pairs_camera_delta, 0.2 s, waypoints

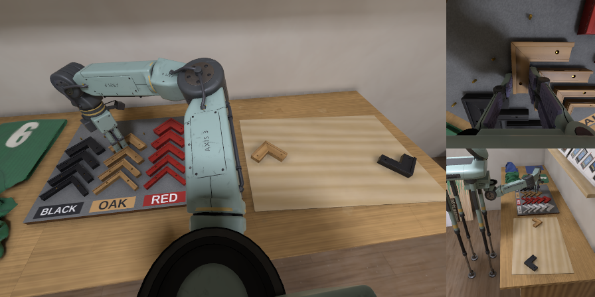R -387 -19 647, 0 64 77, 79 47 -40, 29. Base. Head -8 50. Camera 526, 0 -64 -77

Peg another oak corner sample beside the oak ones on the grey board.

position x=+0 y=+0 z=+0 grip=+10 | base forward=+0 left=+0 turn_left=+0.0 | head pan=+0.1 tilt=+0.0
